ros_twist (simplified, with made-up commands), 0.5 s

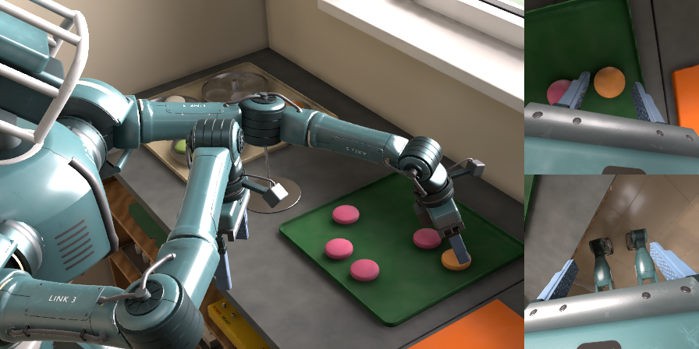R 353 0 994, 0 0 -100, 0 -100 0, 110. L 692 286 811, 33 8 -94, 27 -96 1, 64. Base. Camera 668 -983 1824, -21 81 -55, 98 19 -9

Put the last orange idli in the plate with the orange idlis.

right_twist: {linear: {x: 0.000, y: 0.000, z: 0.000}, angular: {x: 0.00, y: 0.00, z: 0.00}}
right_gripper: {position: 0.110}
left_twist: {linear: {x: -0.001, y: 0.002, z: -0.033}, angular: {x: 0.00, y: 0.00, z: 0.00}}
left_gripper: {position: 0.064}
cmd_vel: {linear: {x: 0.000, y: 0.000}, angular: {z: 0.000}}
